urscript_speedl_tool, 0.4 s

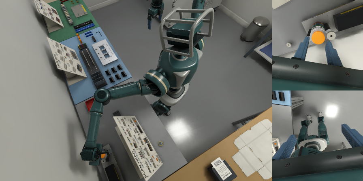R 103 652 854, 0 100 0, 65 0 76, 110. L -264 932 13, 0 100 1, -9 1 -100, 40. Base. Camera 2004, -4 90 44, 100 5 0

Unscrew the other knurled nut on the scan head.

speedl(in_tool([0.000, 0.000, 0.000, 0.00, 0.00, 0.00]), a=5) # right
rq_move(0) # right
speedl(in_tool([0.022, 0.083, 0.001, 0.01, 0.01, 1.88]), a=5) # left
rq_move(163) # left
set_base([0.000, 0.000, 0.000])
